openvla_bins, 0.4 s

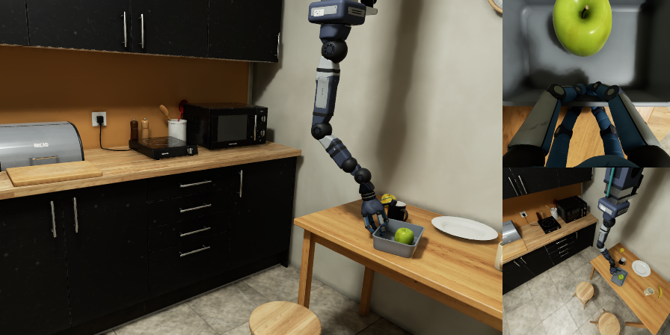R 547 277 1640, 29 96 3, -94 29 -19, 7, tips 0 -11 147, 10 -1 147, -1 11 147, -11 1 147. Base. Camera 1431, 5 -97 -25

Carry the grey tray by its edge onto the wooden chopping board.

128 121 126 128 128 128 0 128 133 124 120 128 122 129 120 123 135 127 123 128 128 128
